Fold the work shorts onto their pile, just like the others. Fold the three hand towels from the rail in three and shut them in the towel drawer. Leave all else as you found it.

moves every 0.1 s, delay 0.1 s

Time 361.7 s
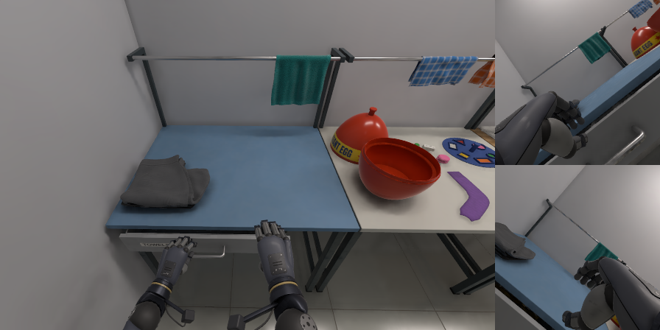C542 R511633319492571570487430570058t515511624i521583625m504583625r488584622l473586610e584633223 L455670331518567572483574435016t515469624i521439625m503438625r488439621l472436610e429633208 E500542

R506492509516504500500e499500498 L501463500512501500500t500509500i500490500m500491500r500490500l500491500
R506491510516503499500t500497500i500503500m500503500r500503500l500503499e503499504 L503460503513502501500t500503500i500496500m500497500r500496500l500496500
R507489512517503499500 L504459505514503501500t500510501i500490500m500490500r500490500l500490499
R507488513517503498500t500497500i500503500m500503500r500503500l500503499 L505459507514502500500t500503501i500497500m500497500r500497500l500496499
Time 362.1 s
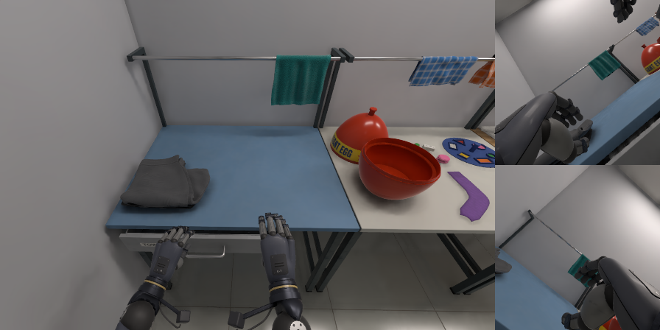C542 R513629322496555583490417554063t515508624i521586625m504585625r488586622l473588609e583634222 L456655332519555581482583448030t515476624i521431626m504431625r488430621l472429610e430632204 E500542

R507488515516502497500l501500500 L506462508514502500500t500510500i499490500m500490500r500490500l500490500
R507488517516502498500t500497500i500502500m500503500r500503500l500501500 L506465509514502501500t500502500i499498500m500498500r500498500l500498500
R507488519516502498500l500501500 L507470510513501501500t500510500i500491500m500491500r500490500l501494500
R508489520516502498500t500497500i500503500m500503500r500502500l499503499 L509474511512500501500t500502500i500498500m500498500r500498500l500498500
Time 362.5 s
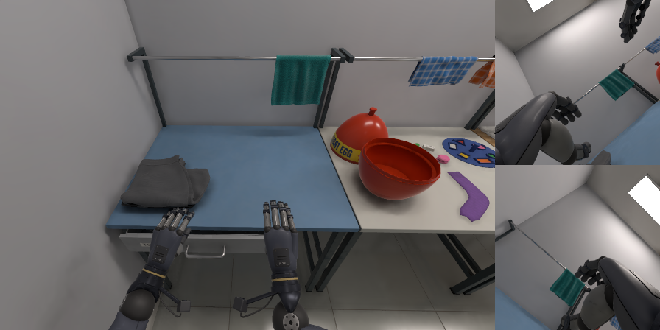C542 R517623329500532595489406532068t515505624i521589625m504588625r487589622l473590609e585634228 L458637335522537590479592468046t515483624i521423626m504422625r488422622l472420609e432633207 E500542

R509489522514500498500l500502499 L513477513511499501500t500509500i500491500m500491500r500491500l500492500
R509490525511497497500t500497500i500503500m500502500r500502500l500503499 L517479516510497501500t500502500i500498500m500498500r500498500l500496500
R510491529509495497500r500502500 L521479519510497501500t500509500i500492500m500492500r500492500l500492499
R511491533507494497500t500497500i500502500m500503500r500503500l499504498 L524480521510497502500t500503500i500497500m500497500r500497500l500496500
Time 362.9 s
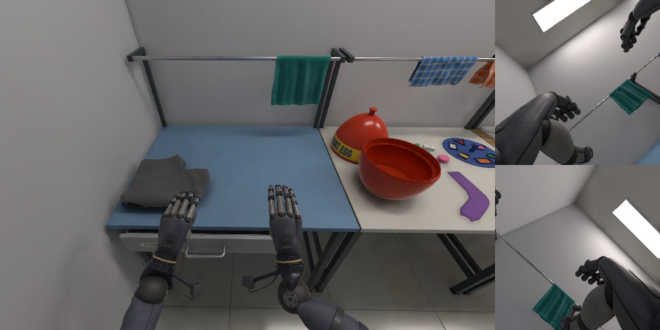C542 R521617341500510600484402510075t515502624i521592625m504592625r487592622l473592608e588632240 L465625342519519596478596485059t515490625i521416626m504416625r487415622l472414609e440636214 E500542

R510491537506493496500m500502500 L527482523510497502500t500508500i500492500m500492500r500492500l501496499e524504527
R510492539506493496500t500498500i499502500m500503500r500503500l500502499 L529484525509497501500t500504500i500496500m500496500r500496500l500497499e517503531
R511492542506493497500 L532486526509497501500t500507500i500494500m500494500r500494500l500494498e513502534
R511492544506493497500t500498500i500502500m500502500r500502500l499505498 L533488527509498502500t500505500i500495500m500495500r500495500l499493497e512500536
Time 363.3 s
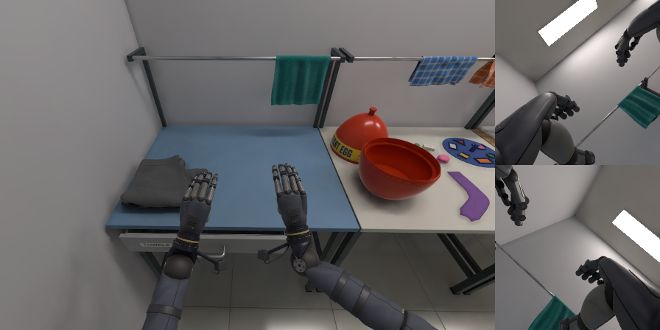C542 R525613358490500599479402498080t515499624i521594625m504594625r487595622l473592608e594626255 L477617353514505599476597498074t515497625i521409626m504409626r487408622l473409609e450638226 E500542

R510494540506494497500 L531491525508498502500e510498535
R509495535505495498500i500502500m500501500r500501500 L527494522507498501500t500502500l500497499e508496532
R506496528503496498500i500501500 L521496518505498501500e506496526
R505497521502497498500 L515498513504499501500e503497520
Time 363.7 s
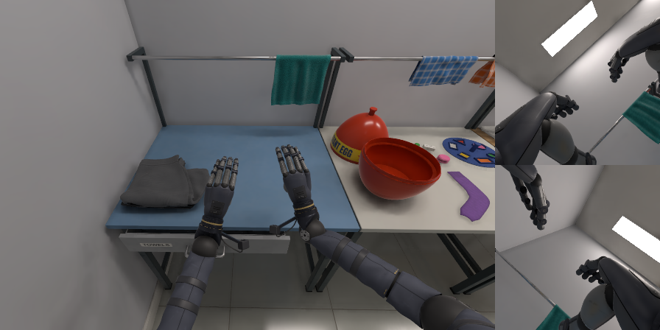C542 R529610375481492598476404487083t514498624i521596625m504596625r487596622l472596607e594619270 L490613364511494599474596509083t515502625i521404626m504404626r487404622l473406607e455637241 E500542

R502499511 L508499507e501498511
R500499503 Le500499503
hold
hold
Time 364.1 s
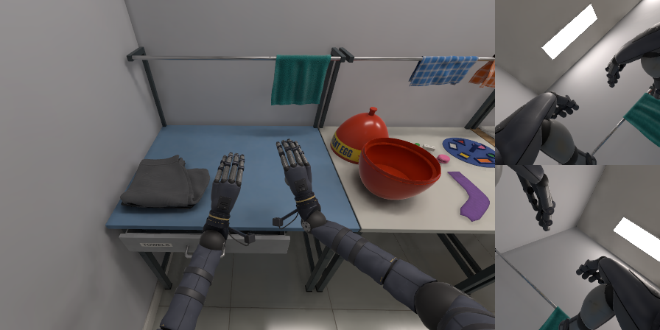C542 R530609379479491597475404486084t514498624i521596625m504596625r487597622l472596607e593616275 L493612366510491599473596511083t515502625i521404626m504404626r487404622l473404606e456636247 E500542

B501500501
B507500506
B519500515
B532501525
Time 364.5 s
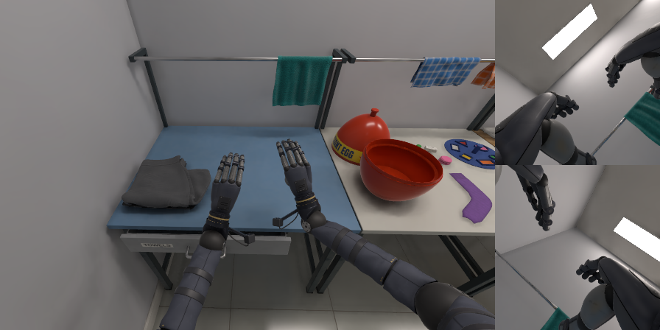C542 R530609379479491597475404485084t514498624i521596625m504596625r487597622l472596607e593617275 L493612367510491599473596512083t515502625i521404626m504404626r487404622l473404606e456636247 E500542

B543501534
R498503505 B552502541
B558502546
L498500500 B561503547
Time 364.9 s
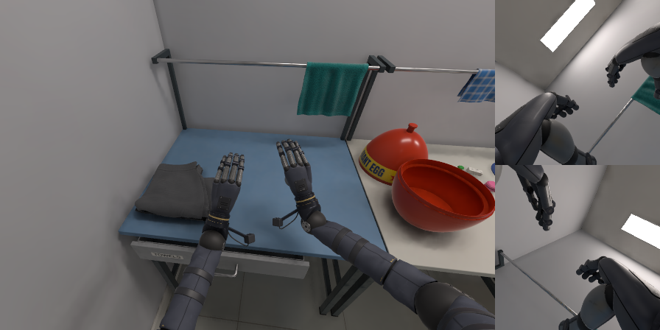C542 R529609379479491597475404486084t514498624i521596625m504596625r487597622l472596607e594616270 L492612366510491599473596511083t515502625i521404626m504404626r487404622l473404606e456636244 E500542

R499500500 B560503546
B556502543
L500500499 B549502537
B540501532
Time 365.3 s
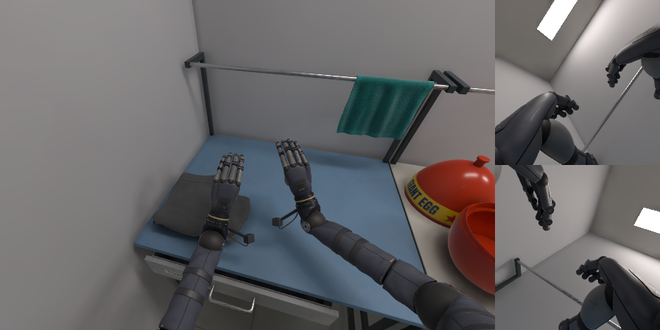C542 R529610379479491597475404486084t514498624i521596625m504596625r487597622l472596607e594616270 L492612366510491599473596511083t515502625i521404626m504404626r487404622l473404606e456636244 E500542

B528501522
B515501511
R502498496 L502497496 B505500500
L502497496 B506500488
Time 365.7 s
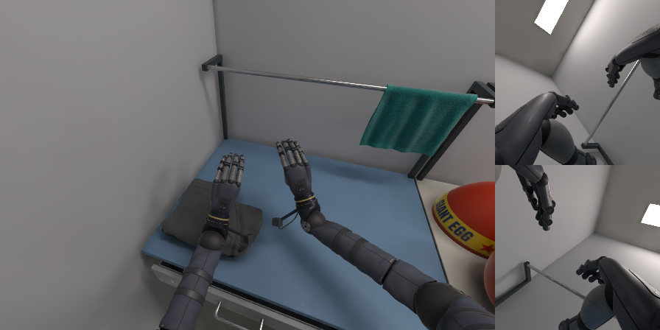C542 R529610379479491597475404486084t514498624i521596625m504596625r487597622l472596607e593616274 L493613366510491599473596511083t515502625i521404626m504404626r487404622l473404606e456636245 E500542

B513500476
R501501502 L501502503 B521500464
R501503505 B527499453
L502501503 B533499442
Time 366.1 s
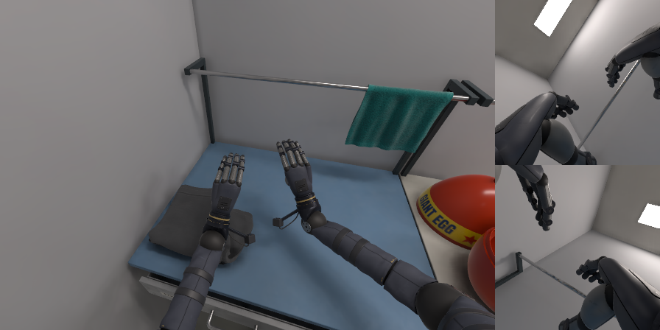C542 R530609379479491597474404486084t514498624i521596625m504596625r487597622l472596607e593616275 L493612366510491599473596511083t515502625i521404626m504404626r487404622l473404606e456636245 E500542

R502500499 B537498435
R502499499 B540498429
B542497425
B544497423
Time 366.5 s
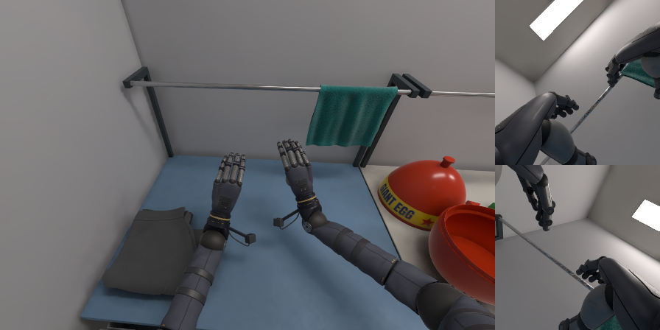C542 R530609379479491597474404486084t514498624i521596625m504596625r487597622l472596607e594616275 L493612367510491599473596511083t515502625i521404626m504404626r487404622l473404606e457636247 E500542

R501501500 B544497424
B542497427
B539497431
B535498439
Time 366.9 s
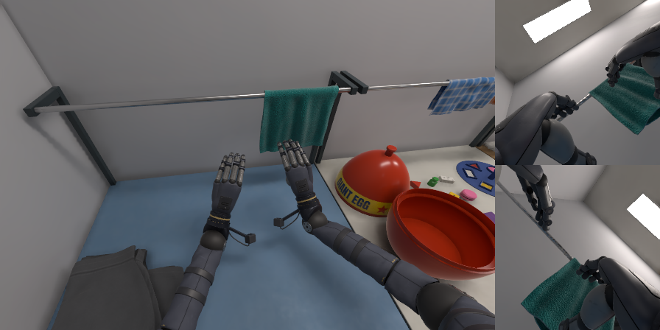C542 R530610379479491597475404486084t514498624i521596625m504596625r487597622l472596607e594616274 L493612366510491599473596511083t515502625i521404626m504404626r487404622l473404606e457636246 E500542

R499499499 B531498448
B525498457
B519499468
L499499498 B512499482
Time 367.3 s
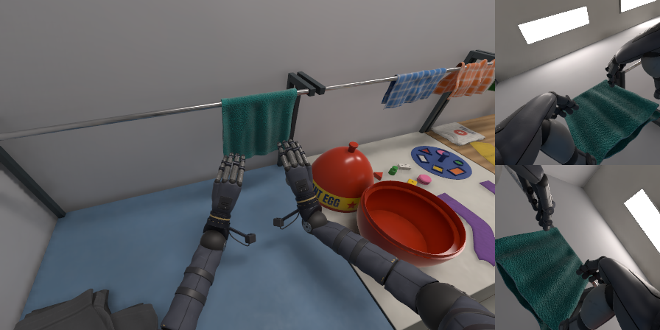C542 R530610379479491597475404486084t514498624i521596625m504596625r487597622l472596607e593616274 L493612366510491599473596511083t515502625i521404626m504404626r487404622l473404606e456636245 E500542

R498498498
L497499498
hold
hold
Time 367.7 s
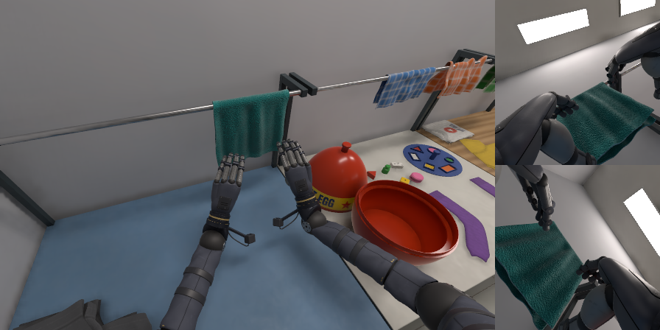C542 R530609379479491597475404486084t514498624i521596625m504596625r487597622l472596607e593616275 L493612366510491599473596511083t515502625i521404626m504404626r487404622l473404606e456636247 E500542

R500501501
hold
hold
hold
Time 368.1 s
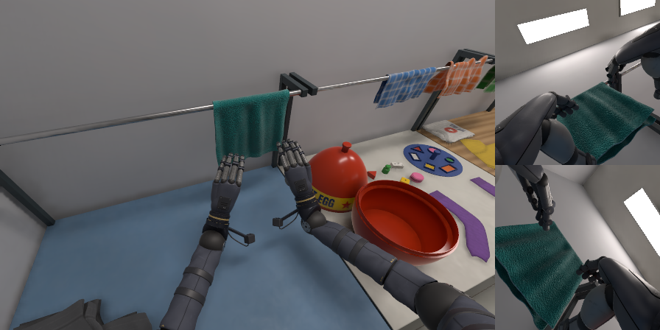C542 R530610379479491597475404486084t514498624i521596625m504596625r487597622l472596607e593616275 L493612366510491599473596511083t515502625i521404626m504404626r487404622l473404606e456636246 E500542

R498501503501500500500 L498500502501500500500 B500500500
R496502508502500501500 L497502505502500500500e495499507
R493503511503500501500 L496503507503500500500e493499511
R492504513503500500500 L495503508503500499500e493498513
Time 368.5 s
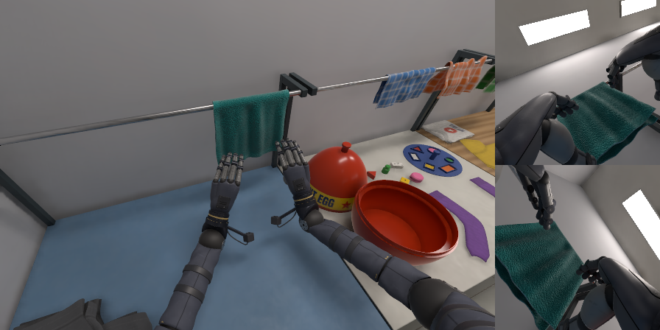C542 R528610381479489597475404484084t514498624i521596625m504596625r487597622l472596607e591616277 L492613368510489599473595513083t515502625i521404626m504404626r487404622l473404606e455636248 E500542

R492504515504499501500 L494503510504499499500e493497516
R492504516505499501500 L494503511505499500500e494495518
R492504517505500501500 L494503512505499500500e495494519
R492502516504500501500 L494502512505500499500e495494520
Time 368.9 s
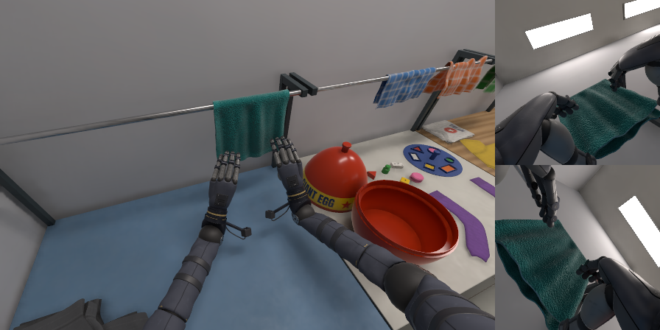C542 R525612388478482596477406477084t514498624i521596625m504596625r487597622l472596607e581615284 L489614372509482598474595520083t515502625i521404626m504404626r487404622l473404606e452635255 E500542

R493501515503500501500 L494501513504500499500e493493521
R494500515502500501500 L494500514e492492521
R495500514502500501500 L494500514502500500500e495492519
R496500513502500500500 L495500513502500500500e498493517
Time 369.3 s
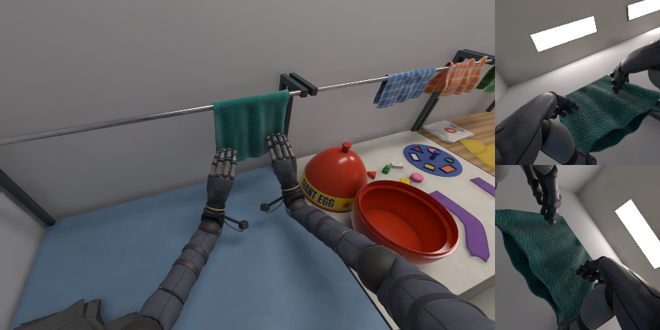C542 R522612395478477595478406472084t514498624i521596625m504596625r487597622l472596607e569612291 L487614378509477597475594524083t515502625i521404626m504404626r487404622l473404606e449632264 E500542

R497501510502500500500 L497500510502500500500e499494514
R498500506 L498499506502500500500e498495510
R499497502 L499496502e496497505
R501493500500501500500 L500493500e495499501
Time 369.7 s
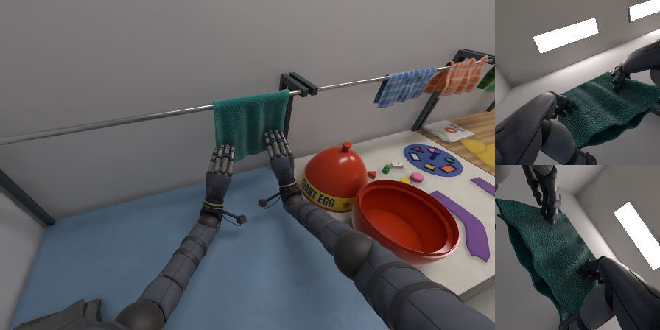C542 R521612398478474594479407470084t514498624i521596625m504596625r487597622l472596607e557607296 L485614382509474596475593527083t515502625i521404626m504404626r487404622l473404606e449628270 E500542

R501492499 L501492499e496501499
R500492499t501501500r500497500l500499500 L501493499t500499500i500501500m500501500r500501500
R501495498498500500500i500499500m500499500r500499500l500501500 L501495498498500500500t500496501r500505500l500503501
R502498496496500499500t500504500i500496500m500496500r500497500l500499500 L501497496496500500500t500498500m500503500r500503500l500502501
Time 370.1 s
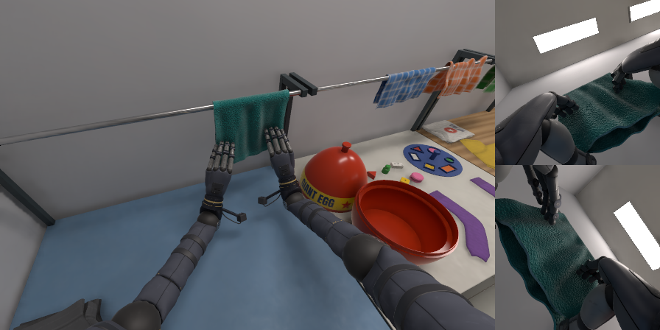C542 R521608398479475594479407470083t515498624i521596625m504596625r487595622l473594607e562608296 L486610382509474596475593527082t515502625i521405626m504405626r487404622l473404606e447629270 E500542

R505499492496500499500t500512501i500494501r500495500l500499501 L503499492495500501500t500498500m500501500r500504500l500503501
R506498489496500499500t501526500i500487501m500493500l500498501 L504499488495500501500t501484501i500507501m500504500
R505499487495500499500t502538495i499481500m500489499r500495500l500497501 L504499487495500500500t501469499i500516501m501508500r500502500
R505499488495500499500t502532494i499482499m500489499r500495500l500496501 L504498488495500500500t502465496i499519500m501510499r500502500l500501501
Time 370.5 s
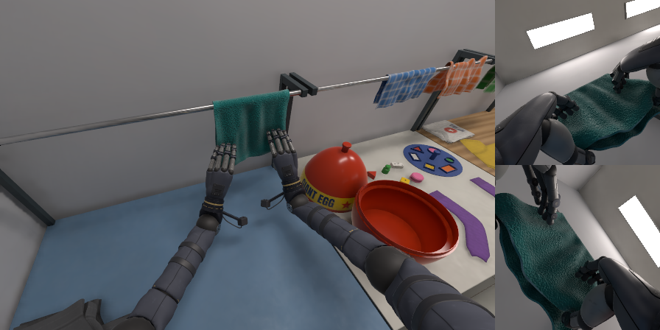C542 R523608395479482596477406477057t516516625i521586626m504590625r487590622l473592608e573611291 L487610378509482598474595520069t515492626i521409626m504408626r487409622l473408608e446632264 E500542

R505498489495499499500t501521494i500483497m500485499r500488500l500488501 L504498489495500500500t502473494i500516499m500510499r500505500l500504501
R505497489495499499500t500508497i500488497m500487499r500486500l499488501 L504498489495500501500t502478491i500518496m500516498r500508500l499505501
R505497489496500499500t499495501i500498499m500494500r500491500l499494500 L504497489496500501500t500495497i500508497m500510499r500506500
R504497489496500499500t499484504i500505501l500497499 L503497489496500500500t498513503i500499499m500505500r500507500l499504500
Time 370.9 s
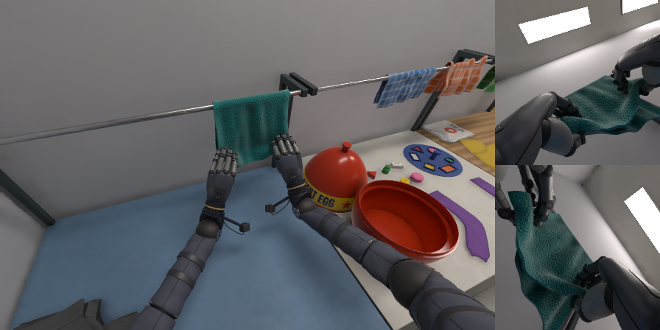C542 R525608390478490597476404484012t517542619i520566623m504573624r487577622l472579610e584614285 L489610373509490599473596512014t517457619i521432624m504424624r487415622l473415610e446634256 E500542

R503497490496500499500t498470505i501517502m500511501r500507500l500507499 L503497490496500500500t498532506i500484501m500491501r500501500l501503500
R503497492497500499500t499482504i501507501m500503501r500500499l500499500 L503497492497500500500t498522505i500492502m500498502r500507500l500504499
R503498493498500499500t499484502i500509501m500507501r500505500l500505500 L502497493498500500500t499518502i500490501m500494501r500499500l499496499
R502498495i500504500r500503500 L502498495498500500500l499495498
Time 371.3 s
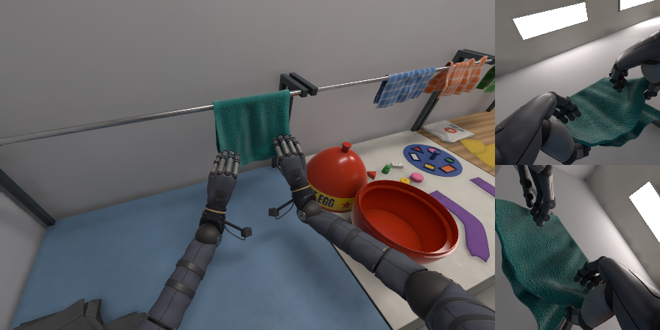C542 R526607386478495597474404490046t515517624i521578625m504579625r487579621l472581609e590615280 L490609369509495599473596507046t515482624i521422625m504421625r488421622l474421611e447636251 E500542

R501499497499500500500t500495500
Ll500498499
Rl500501500 Lr500499500
R500500501
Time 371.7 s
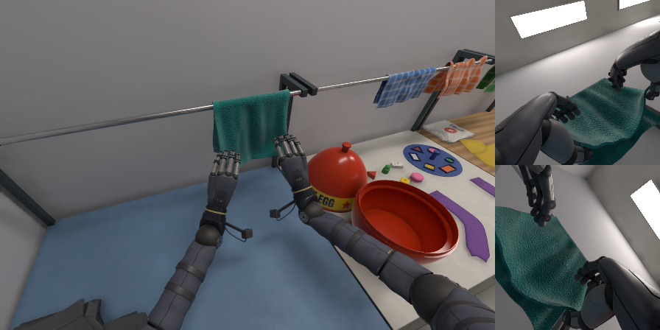C542 R527606384478497597474404491056t515511625i521582625m504582625r487583622l472584609e592615278 L490608368509497600473596506056t515488625i521418625m504418625r487418622l473416610e447636249 E500542

hold
hold
hold
hold
